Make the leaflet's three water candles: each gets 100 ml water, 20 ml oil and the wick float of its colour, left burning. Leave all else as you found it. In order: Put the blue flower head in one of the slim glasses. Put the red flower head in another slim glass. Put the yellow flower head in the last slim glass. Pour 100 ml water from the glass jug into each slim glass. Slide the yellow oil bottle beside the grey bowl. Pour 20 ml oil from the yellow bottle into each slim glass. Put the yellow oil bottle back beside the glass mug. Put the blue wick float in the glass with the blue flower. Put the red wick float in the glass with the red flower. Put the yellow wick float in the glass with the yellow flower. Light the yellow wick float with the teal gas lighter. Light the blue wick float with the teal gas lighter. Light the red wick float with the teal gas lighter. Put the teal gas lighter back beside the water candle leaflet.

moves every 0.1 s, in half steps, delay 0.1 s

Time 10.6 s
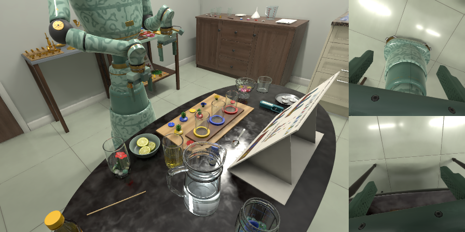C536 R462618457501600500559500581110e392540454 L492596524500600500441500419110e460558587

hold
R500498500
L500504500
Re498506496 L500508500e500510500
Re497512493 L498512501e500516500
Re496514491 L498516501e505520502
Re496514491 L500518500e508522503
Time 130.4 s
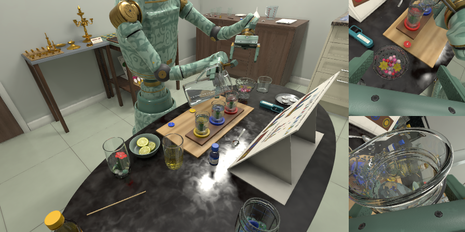C536 R544602437477523405471406485094e485601484 L589596496475570433406500535110e571582592

hold
hold
hold
hold
hold
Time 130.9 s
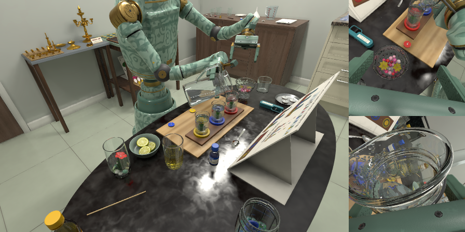C536 R544602437477523405471406485094e485601484 L589596496475570433406500535110e571582592

hold
hold
hold
hold
hold
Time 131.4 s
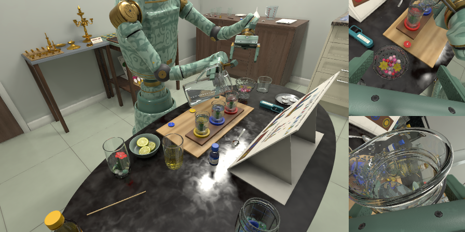C536 R544602437477523405471406485094e485601484 L589596496475570433406500535110e571582592

hold
hold
hold
hold
hold
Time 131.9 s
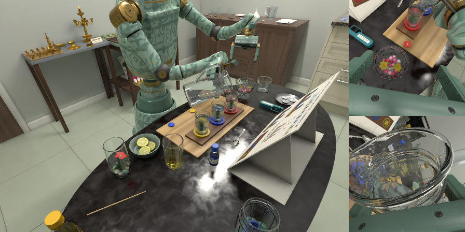C536 R544602437477523405471406485094e485601484 L589596496475570433406500535110e571582592

hold
hold
hold
hold
hold
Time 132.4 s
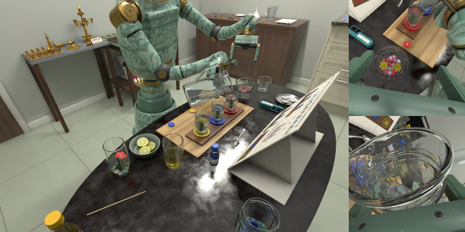C536 R544602437477523405471406485094e485601484 L589596496475570433406500535110e571582592

hold
hold
hold
hold
hold
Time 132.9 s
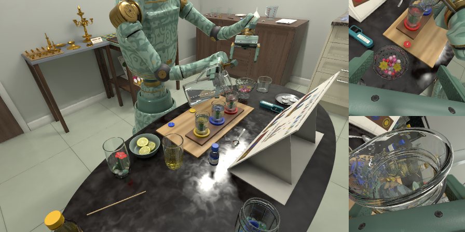C536 R544602437477523405471406485094e485601484 L589596496475570433406500535110e571582592

hold
hold
hold
hold
hold
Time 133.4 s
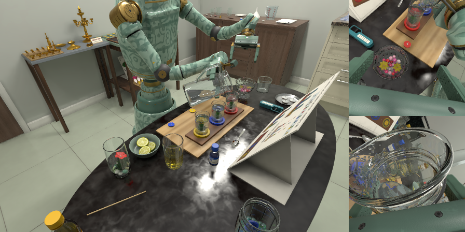C536 R544602437477523405471406485094e485601484 L589596496475570433406500535110e571582592

hold
hold
hold
R497494503499500503500 L496498502499500498500
R493486503500500496500 L494500502499504492500
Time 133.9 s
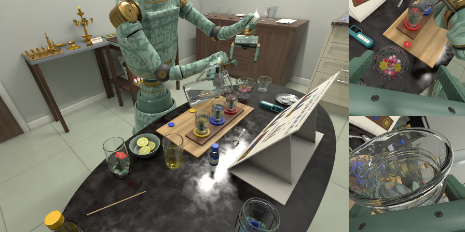C536 R544602437477523405471406485094e485601484 L589596496475570433406500535110e571582592

R487478501501500487500 L489502505497508484496
R481468495500500478500 L483506505498512475500
R474458489499500472500 L479508507497516467496
R465450478502500469500 L477508508495520458500
R458446468501500467500 L473512509498522453500
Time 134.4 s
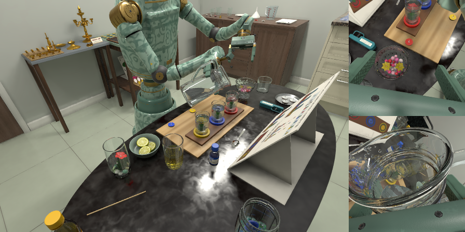C536 R541596436482528406454413483094e481603483 L586597497482572433411517543104e569584595

R456444462501502467500 L474510511497522451500
R456444462500502465500 L474510511497524451497
R456442462499502468500 L476510510497524451500e477524518
R456444458501500467500 L476508510497524451500e476526519
R459448444501500467500 L476506510495522452500
